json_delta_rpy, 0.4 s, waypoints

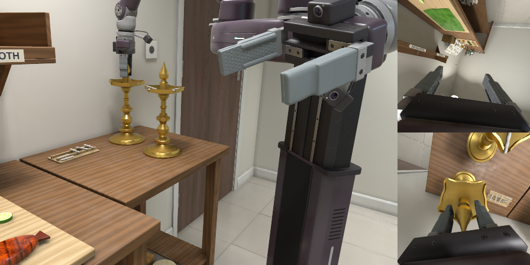R 331 -547 269, 2 -1 -100, 34 94 -1, 50. L 293 428 376, 94 13 -31, -18 98 -13, 94. Base. Camera 447 713 403, -31 -91 -28, -95 30 5

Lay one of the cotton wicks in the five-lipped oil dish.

{"right": {"position": {"x": 1.1, "y": 0.2, "z": 6.1}}, "left": {"position": {"x": 0.0, "y": -0.3, "z": 0.1}}, "base": {"forward": -0.4, "left": -0.2, "turn_left": 0.0}}
